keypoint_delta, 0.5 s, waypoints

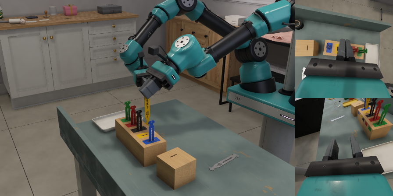R 20 442 1171, 38 19 -91, -92 3 -38, 36. L -8 359 900, -71 59 -39, -48 0 87, 2. Camera 571, 0 39 92, 100 1 0

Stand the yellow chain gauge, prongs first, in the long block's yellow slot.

R500500500 L491514478501499497497499505
